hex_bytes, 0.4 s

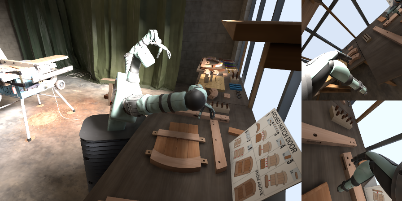R 357 563 947, -2 99 -17, 96 7 26, 76, tips 12 -5 104, 18 83 105, 3 83 106. L 110 294 1466, 0 100 0, -99 0 13, 81, tips 13 10 103, 18 -89 104, 3 -90 105. Base. Camera 641, 1 43 90, 100 -1 0

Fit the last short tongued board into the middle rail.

51FC1785462F5DA2830FE800800800800800800800800800800800800800800800000800800800800800800800800800800800800
